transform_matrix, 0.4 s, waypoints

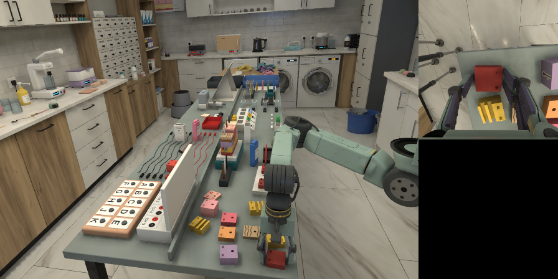R 456 330 21, 0 0 -100, 90 43 0, 61. Base. Camera 172 870 631, 63 -67 -39, -75 -66 -6
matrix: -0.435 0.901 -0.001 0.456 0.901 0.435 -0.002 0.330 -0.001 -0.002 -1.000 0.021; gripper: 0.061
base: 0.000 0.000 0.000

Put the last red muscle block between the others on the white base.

matrix: -0.435 0.901 -0.001 0.456 0.901 0.435 -0.002 0.330 -0.002 -0.002 -1.000 0.021; gripper: 0.011
